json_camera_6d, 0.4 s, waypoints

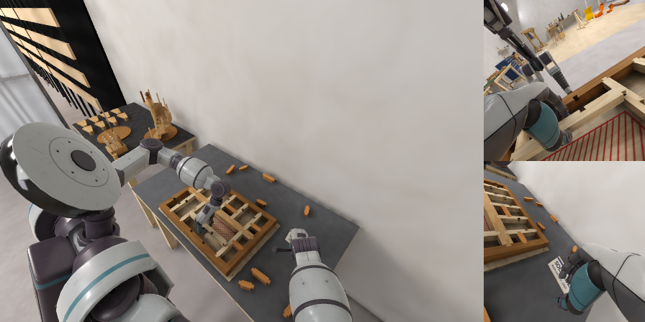R 233 393 946, 6 77 63, 26 -62 74, 33, tips 21 31 153, 34 84 154, 9 84 154. L -188 356 1170, 4 77 63, 69 -48 54, 19, tips 21 -37 153, 33 -77 155, 8 -77 154. Base. Camera 1848, -6 -78 -63
{"right": {"position": [0.233, 0.393, 0.946], "rotation": [-0.964, -0.115, 0.239, 0.258, -0.622, 0.739], "gripper": 0.033, "thumb": [0.021, 0.031, 0.153], "index": [0.034, 0.084, 0.154], "middle": [0.009, 0.084, 0.154]}, "left": {"position": [-0.188, 0.356, 1.170], "rotation": [-0.719, -0.414, 0.558, 0.694, -0.478, 0.539], "gripper": 0.019, "thumb": [0.021, -0.037, 0.153], "index": [0.033, -0.077, 0.155], "middle": [0.008, -0.077, 0.154]}, "base": [0.000, 0.000, 0.000]}

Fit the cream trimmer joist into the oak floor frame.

{"right": {"position": [0.233, 0.393, 0.946], "rotation": [-0.964, -0.115, 0.239, 0.258, -0.622, 0.739], "gripper": 0.033, "thumb": [0.021, 0.031, 0.153], "index": [0.034, 0.084, 0.154], "middle": [0.009, 0.084, 0.154]}, "left": {"position": [-0.188, 0.363, 1.174], "rotation": [-0.719, -0.414, 0.558, 0.694, -0.478, 0.539], "gripper": 0.003, "thumb": [0.023, -0.052, 0.149], "index": [0.033, -0.068, 0.151], "middle": [0.008, -0.070, 0.151]}, "base": [0.000, 0.000, 0.000]}
